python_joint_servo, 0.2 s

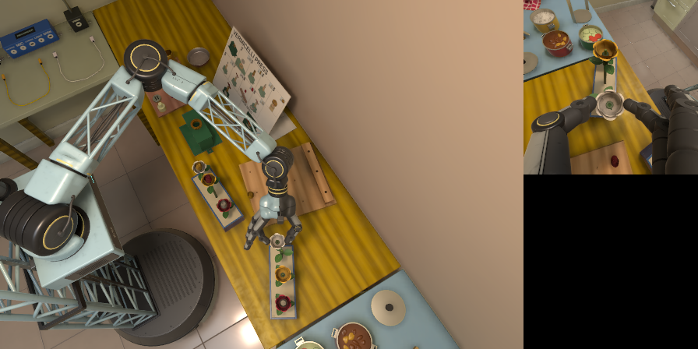R joints -37 83 -71 106 47 51 162, 597 -269 234, -33 -55 -77, -88 48 4, 45, tips 0 -36 176, 30 98 175, 0 32 177, -30 95 177. Torso joints 717. Base. Camera 468 -498 1401, 16 36 -92, 87 -49 -4
arm.servo_j([-0.641, 1.443, -1.234, 1.846, 0.814, 0.898, 2.820])
arm.gripper.move(0.045)
arm.move_thumb(0.000, -0.036, 0.176)
arm.move_index(0.030, 0.098, 0.175)
arm.move_middle(0.000, 0.032, 0.177)
arm.move_ring(-0.030, 0.095, 0.177)
torso.move(0.717)
base.move(0.000, 0.000, 0.000)

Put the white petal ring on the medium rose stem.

arm.servo_j([-0.631, 1.442, -1.232, 1.844, 0.813, 0.890, 2.809])
arm.gripper.move(0.030)
arm.move_thumb(0.000, -0.028, 0.174)
arm.move_middle(0.000, 0.019, 0.174)
